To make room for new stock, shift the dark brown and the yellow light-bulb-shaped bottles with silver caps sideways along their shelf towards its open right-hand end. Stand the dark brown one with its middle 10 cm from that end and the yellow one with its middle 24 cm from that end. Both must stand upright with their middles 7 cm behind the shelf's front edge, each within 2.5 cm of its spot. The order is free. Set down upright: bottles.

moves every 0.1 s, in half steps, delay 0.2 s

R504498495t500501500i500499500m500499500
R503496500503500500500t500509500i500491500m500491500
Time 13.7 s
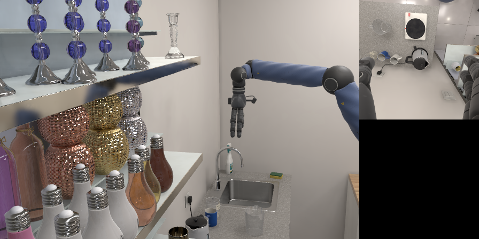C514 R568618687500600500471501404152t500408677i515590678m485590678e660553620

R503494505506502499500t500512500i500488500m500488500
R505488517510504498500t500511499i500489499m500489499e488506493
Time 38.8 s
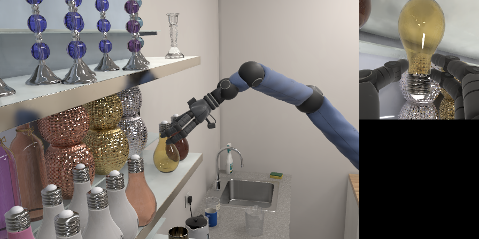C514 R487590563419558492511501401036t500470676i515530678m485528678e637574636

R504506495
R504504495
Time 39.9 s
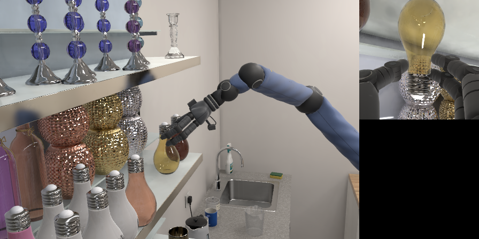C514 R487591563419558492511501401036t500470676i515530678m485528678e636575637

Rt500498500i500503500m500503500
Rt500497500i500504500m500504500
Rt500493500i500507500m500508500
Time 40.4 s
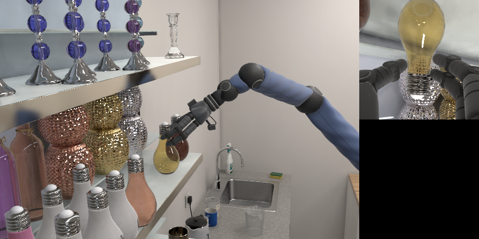C514 R487591563419558492511501401046t500466677i515535678m485533678e636575637

Rm500510500
hold
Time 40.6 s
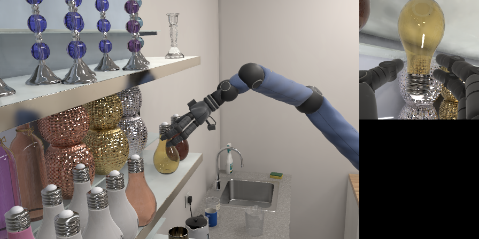C514 R487591563419558492511501401066t500455677i515544678m485543678e636575637

hold
hold
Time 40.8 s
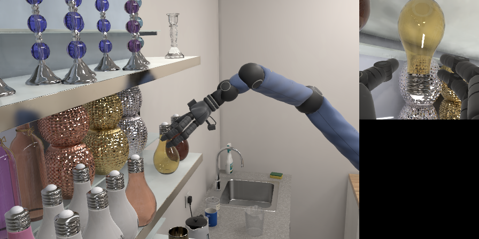C514 R487591563419558492511501401073t500451677i515547678m485547678e636575637

R505496497
R513496497
R525494497
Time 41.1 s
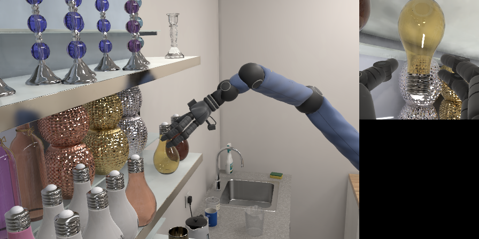C514 R488591563419558492511501401074t500451677i515547678m485547678e637575637

R542492498
R561488501
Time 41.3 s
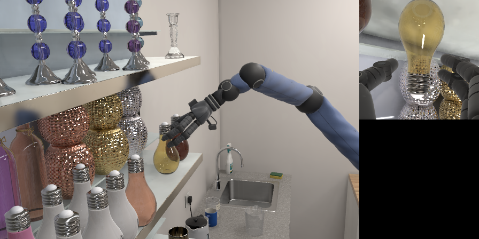C514 R490591563419558492511501401074t500451677i515547678m485547678e638575638

R579486504
R589486505e544488541
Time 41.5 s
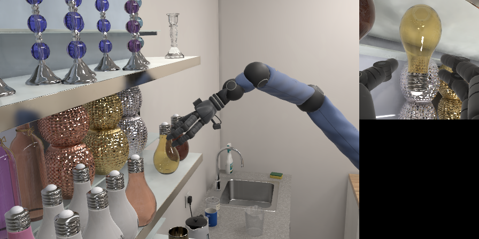C514 R496589564419558492511501401074t500451677i515547678m485547678e641574642

R593484503e550486540
R584486504e544490535
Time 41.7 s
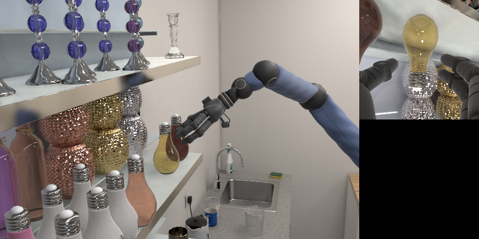C514 R505588565418557492511501401074t500451677i515547678m485547678e647572647

R568490501500500497500
R551492500
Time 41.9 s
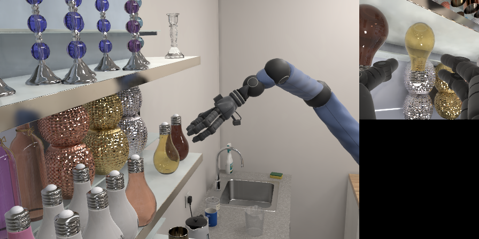C514 R514587566418557492511501401074t500451677i515547678m485547678e652571650

R532494498
R518496497
